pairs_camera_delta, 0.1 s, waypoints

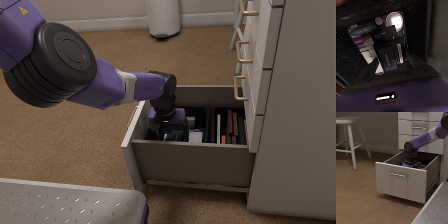R 15 97 870, 14 66 74, -97 -4 23, 94. Camera 731, -11 -78 -62

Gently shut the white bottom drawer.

position x=-1 y=-8 z=-6 rotation rx=+0.1 ry=+0.4 rz=+0.2
